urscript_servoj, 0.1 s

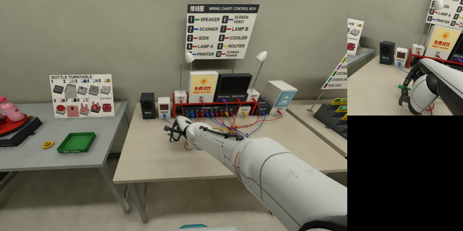R joints -7 -14 140 -89 -6 121, 565 134 83, 27 40 -88, 96 -21 20, 0, tips 24 52 155, 26 78 157, 10 64 90, -14 61 80, -31 59 73. Torso joints 341. Base. Head -3 37. Camera 27 152 622, 80 -4 -60, -5 -100 0
servoj([-0.1307, -0.2455, 2.4379, -1.5558, -0.1015, 2.1137])
rq_move(255)
set_thumb([0.024, 0.052, 0.155])
set_index([0.026, 0.078, 0.157])
set_middle([0.010, 0.064, 0.090])
set_ring([-0.014, 0.061, 0.080])
set_little([-0.031, 0.059, 0.073])
set_torso([0.341])
set_base([0.000, 0.000, 0.0000])
set_head([-0.0513, 0.6441])

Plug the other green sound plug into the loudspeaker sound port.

servoj([-0.2292, -0.2597, 2.4155, -1.4770, 0.1211, 2.0487])
rq_move(254)
set_thumb([0.025, 0.060, 0.151])
set_index([0.028, 0.071, 0.153])
set_middle([0.010, 0.064, 0.089])
set_ring([-0.015, 0.061, 0.080])
